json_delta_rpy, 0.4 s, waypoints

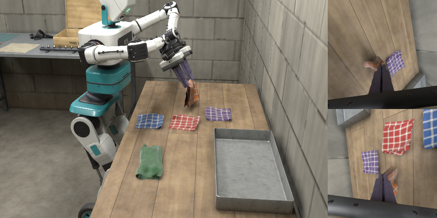R 489 -30 153, 52 3 -86, -86 5 -52, 3. L 492 78 152, 50 -18 -85, 85 -5 52, 2. Base. Camera 914 -1910 876, -25 88 -41, 96 28 0

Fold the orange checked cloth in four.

{"right": {"position": {"x": 14.5, "y": -8.2, "z": -16.1}, "rotation": {"roll": -2.4, "pitch": -6.6, "yaw": 10.4}, "grip": 0.00}, "left": {"position": {"x": -5.5, "y": -5.5, "z": -16.4}, "rotation": {"roll": -2.4, "pitch": -5.8, "yaw": 11.1}, "grip": 0.00}}
